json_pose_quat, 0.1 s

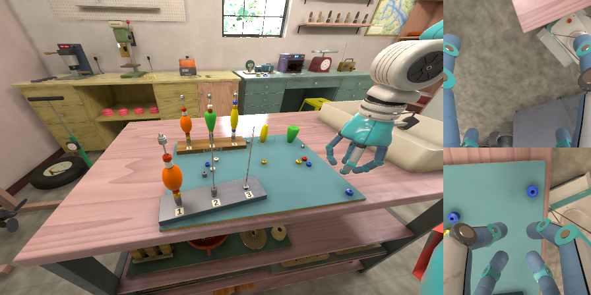R 226 -447 101, 0 0 -100, -34 94 0, 30, tips 0 -22 124, 21 0 123, 0 22 123, -22 0 123. L 476 258 403, 0 0 -100, 0 -100 0, 126, tips 0 73 123, 73 0 123, 0 -73 123, -73 0 123. Base. Head -32 34. Camera 151 -46 340, 70 -43 -57, -52 -85 0
{"right": {"position": [0.226, -0.447, 0.101], "rotation": [0.003, 0.171, -0.985, 0.000], "gripper": 0.030, "thumb": [0.000, -0.022, 0.124], "index": [0.021, 0.000, 0.123], "middle": [0.000, 0.022, 0.123], "ring": [-0.022, 0.000, 0.123]}, "left": {"position": [0.476, 0.258, 0.403], "rotation": [0.000, 1.000, 0.001, -0.002], "gripper": 0.126, "thumb": [0.000, 0.073, 0.123], "index": [0.073, 0.000, 0.123], "middle": [0.000, -0.073, 0.123], "ring": [-0.073, 0.000, 0.123]}, "base": [0.000, 0.000, 0.000], "head": [-0.551, 0.601]}

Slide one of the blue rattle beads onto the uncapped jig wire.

{"right": {"position": [0.202, -0.466, 0.065], "rotation": [0.003, 0.171, -0.985, 0.001], "gripper": 0.031, "thumb": [0.000, -0.023, 0.123], "index": [0.022, 0.000, 0.123]}, "head": [-0.549, 0.601]}
